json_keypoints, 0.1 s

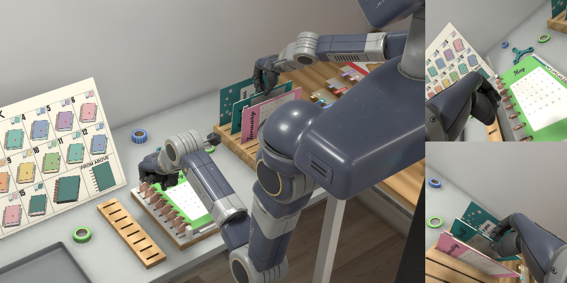R 673 -250 959, 10 0 -99, 99 -1 10, 4, tips 15 38 124, 24 56 125, 6 56 125, -10 41 66, -21 39 59. L 537 176 907, 0 0 -100, -100 1 0, 0, tips 21 -44 80, 17 -48 125, 6 -44 75, -10 -40 66, -22 -38 60. Base. Camera -526 851 2049, 62 -48 -62, -59 -81 3
{"right": {"points": [660.9, -250.2, 1078.6, 661.3, -249.6, 958.0, 684.7, -249.9, 960.4], "thumb": [15.2, 37.6, 123.7], "index": [23.9, 55.9, 125.1], "middle": [6.4, 56.3, 125.1], "ring": [-10.2, 40.6, 65.6], "little": [-21.2, 39.3, 59.3]}, "left": {"points": [537.5, 176.2, 1026.8, 527.2, 176.1, 906.8, 547.2, 176.0, 906.8], "thumb": [20.9, -44.0, 80.2], "index": [17.4, -48.2, 124.6], "middle": [6.1, -43.8, 74.5], "ring": [-10.1, -40.4, 66.3], "little": [-22.2, -38.5, 59.9]}, "base": [0.0, 0.0, 0.000]}

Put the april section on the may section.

{"right": {"points": [661.5, -249.9, 1071.1, 661.8, -249.3, 950.5, 685.3, -249.5, 952.9], "thumb": [15.3, 37.5, 123.7], "middle": [5.9, 55.7, 125.0], "ring": [-10.2, 40.7, 65.5], "little": [-21.5, 39.3, 58.6]}, "left": {"points": [537.2, 176.4, 1026.9, 527.0, 176.2, 906.9, 547.0, 176.1, 906.9], "thumb": [20.9, -44.1, 79.9], "index": [16.5, -48.8, 125.0], "middle": [6.1, -43.6, 74.8], "ring": [-10.3, -40.7, 66.4], "little": [-21.8, -39.3, 59.7]}, "base": [0.1, 0.1, 0.000]}
